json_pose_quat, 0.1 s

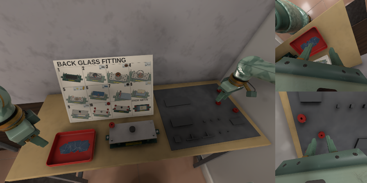R 487 -500 49, 1 1 -100, -25 97 1, 33. L 346 317 128, -1 0 -100, 71 71 -1, 56. Base. Head -7 49. Camera 153 -9 548, 66 -8 -75, -12 -99 0
{"right": {"position": [0.487, -0.500, 0.049], "rotation": [0.003, -0.126, 0.992, 0.004], "gripper": 0.033}, "left": {"position": [0.346, 0.317, 0.128], "rotation": [0.006, -0.381, -0.924, 0.003], "gripper": 0.056}, "base": [0.000, 0.000, 0.000], "head": [-0.119, 0.849]}

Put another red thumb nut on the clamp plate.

{"right": {"position": [0.486, -0.500, 0.045]}}
